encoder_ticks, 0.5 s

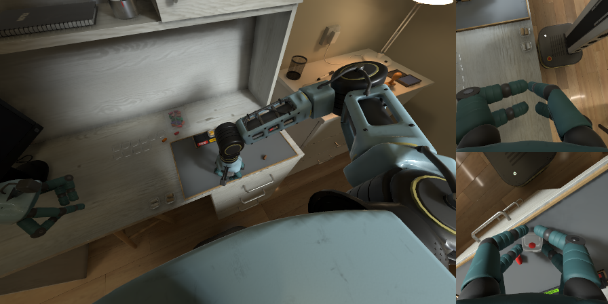R joints 90 42 -113 125 74 -72 29, 348 -122 26, 2 -2 -100, 55 83 0, 7, tips 19 -13 128, 19 11 127, -19 23 131, -19 -23 131. L joints 121 94 -120 123 -68 83 -162, 347 296 163, -7 -42 -91, -99 17 -1, 0, tips 1 0 133, 19 -13 105, -19 -13 106, -19 12 106. Torso joints 627. Base. Head -22 57. Camera 117 -25 563, 50 -20 -84, -37 -93 0
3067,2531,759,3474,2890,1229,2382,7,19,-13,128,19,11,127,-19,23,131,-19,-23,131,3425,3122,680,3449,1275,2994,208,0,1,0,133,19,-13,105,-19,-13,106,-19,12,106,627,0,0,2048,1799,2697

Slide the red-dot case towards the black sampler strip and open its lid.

3067,2531,760,3473,2890,1229,2382,24,19,-20,131,19,20,131,-19,18,131,-19,-18,131,3425,3122,680,3448,1275,2994,208,0,1,0,133,19,-13,106,-19,-13,106,-19,13,106,627,0,0,2048,1799,2697
